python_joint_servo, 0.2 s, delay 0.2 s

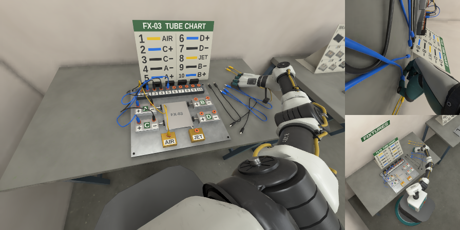R joints 27 72 45 124 -67 -141, 468 -708 3, 73 -30 -62, 39 92 0, 2, tips 17 34 106, 18 59 108, 6 43 74, -10 40 66, -21 39 60. Torso joints 208. Base. Head -27 48. Camera 140 -40 487, 46 -30 -83, -45 -89 7
arm.servo_j([0.465, 1.264, 0.779, 2.159, -1.174, -2.466])
arm.gripper.move(0.002)
arm.move_thumb(0.017, 0.034, 0.106)
arm.move_index(0.018, 0.059, 0.108)
arm.move_middle(0.006, 0.043, 0.074)
arm.move_ring(-0.010, 0.040, 0.066)
arm.move_little(-0.021, 0.039, 0.060)
torso.move(0.208)
base.move(0.000, 0.000, 0.000)
head.move(-0.469, 0.838)

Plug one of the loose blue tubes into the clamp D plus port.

arm.servo_j([0.422, 1.305, 0.822, 2.203, -1.155, -2.438])
arm.gripper.move(0.000)
arm.move_thumb(0.019, 0.045, 0.101)
arm.move_index(0.020, 0.050, 0.102)
arm.move_middle(0.006, 0.043, 0.071)
arm.move_ring(-0.010, 0.040, 0.063)
arm.move_little(-0.020, 0.039, 0.056)
